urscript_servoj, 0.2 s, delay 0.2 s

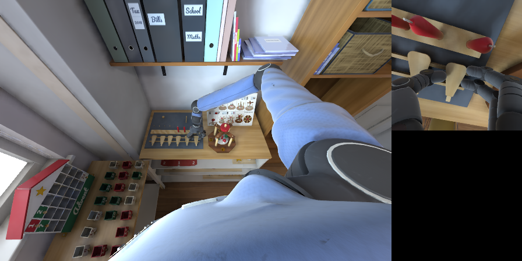R joints 75 39 -118 90 -52 -12 -119, 704 -289 19, 0 0 -100, -20 -98 0, 34, tips 0 -32 159, 15 28 160, -15 20 160. Torso joints 933. Base. Head -23 53. Camera 126 -37 980, 55 -23 -80, -39 -92 0
servoj([1.3007, 0.6837, -2.0508, 1.5632, -0.9155, -0.2124, -2.0733])
rq_move(198)
set_thumb([0.000, -0.032, 0.159])
set_index([0.015, 0.028, 0.160])
set_middle([-0.015, 0.020, 0.160])
set_torso([0.933])
set_base([0.000, 0.000, 0.0000])
set_head([-0.4032, 0.9263])

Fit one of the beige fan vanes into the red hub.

rq_move(226)
set_thumb([0.000, -0.026, 0.157])
set_index([0.015, 0.026, 0.160])
set_middle([-0.015, 0.018, 0.160])
set_head([-0.4008, 0.9247])
